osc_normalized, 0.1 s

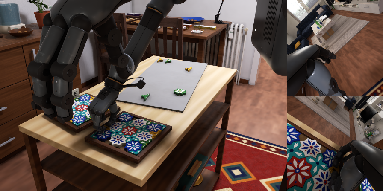R 573 7 803, 2 0 -100, 54 84 1, 4, tips 17 30 108, 25 57 109, 6 45 64, -14 42 56. L 429 443 1162, 0 1 -100, -49 -87 0, 96, tips 17 13 122, 29 -106 123, 6 -107 125, -18 -107 121. Base. Camera 315 716 1285, 16 -89 -44, -99 -17 -1

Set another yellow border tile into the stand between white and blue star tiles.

[-0.006, -0.009, 0.035, 0.000, 0.000, 0.014, 0.88, 0.003, -0.007, -0.001, 0.000, 0.009, 0.000, 0.000, 0.000, 0.000, 0.000, 0.000, 0.000, 0.000, 0.000, 0.000, 0.000, 0.000, 0.000, -1.00, 0.000, 0.000, 0.000, 0.000, 0.000, 0.000, 0.000, 0.000, 0.000, 0.000, 0.000, 0.000, 0.000, 0.000, 0.000]
